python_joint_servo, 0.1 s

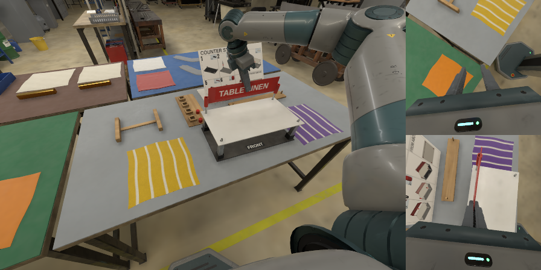R joints 112 42 -110 86 -93 102 130, 667 -411 207, 0 -42 -91, -100 0 0, 3. L joints 84 92 -55 127 -69 93 -5, 407 435 256, 24 -24 -94, -71 -70 0, 45. Torso joints 648. Base. Camera 131 -25 555, 66 -22 -72, -31 -95 0
right.servo_j([1.946, 0.728, -1.916, 1.509, -1.618, 1.788, 2.273])
right.gripper.move(0.003)
left.servo_j([1.467, 1.603, -0.954, 2.225, -1.206, 1.619, -0.094])
left.gripper.move(0.045)
torso.move(0.648)
base.move(0.000, 0.000, 0.000)

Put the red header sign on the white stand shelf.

right.servo_j([1.941, 0.729, -1.917, 1.510, -1.620, 1.784, 2.276])
right.gripper.move(0.000)
